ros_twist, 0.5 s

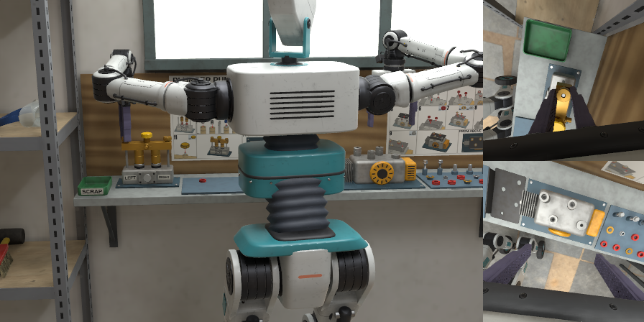R 311 -401 221, 0 0 -100, 0 -100 0, 128. L 545 433 162, 0 0 -100, 97 23 0, 27. Base. Camera -1679 457 631, 95 -18 -25, -19 -98 -1

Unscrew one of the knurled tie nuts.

right_twist: {linear: {x: 0.000, y: 0.000, z: 0.000}, angular: {x: 0.00, y: 0.00, z: 0.00}}
right_gripper: {position: 0.128}
left_twist: {linear: {x: 0.000, y: 0.000, z: 0.001}, angular: {x: 0.00, y: 0.00, z: -0.07}}
left_gripper: {position: 0.042}
cmd_vel: {linear: {x: 0.000, y: 0.000}, angular: {z: 0.000}}
